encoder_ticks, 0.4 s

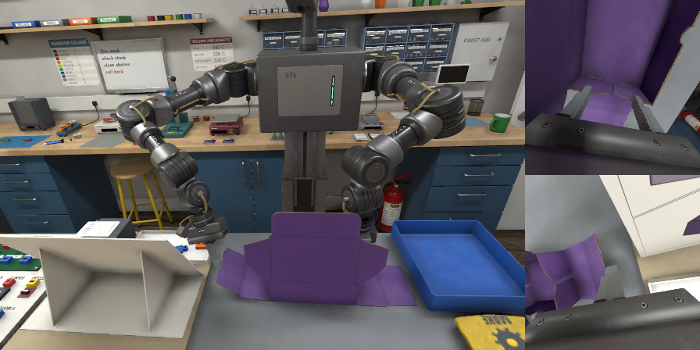R joints 78 49 -105 102 -43 -14 142, 544 -278 60, 30 28 -91, -8 -95 -31, 0. L joints 88 8 -112 77 -68 5 69, 553 97 82, -2 0 -100, -100 1 2, 73. Torso joints 890. Base. Camera 1164 -74 673, -88 -9 -47, -7 100 -5
2937,2609,850,3203,1556,1885,3669,0,3052,2139,771,2919,1272,2102,2830,73,890,0,0,2048

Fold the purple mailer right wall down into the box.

2933,2638,876,3182,1599,2012,3631,0,3040,2135,765,2902,1280,2107,2816,74,890,0,0,2048
